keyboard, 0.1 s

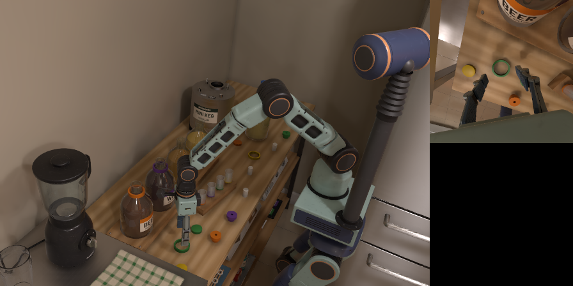R -6 1145 1111, 0 100 -1, -22 1 97, 76. Base. Camera 1219, 5 56 82, 100 -9 0

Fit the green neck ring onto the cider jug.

> d1 f1
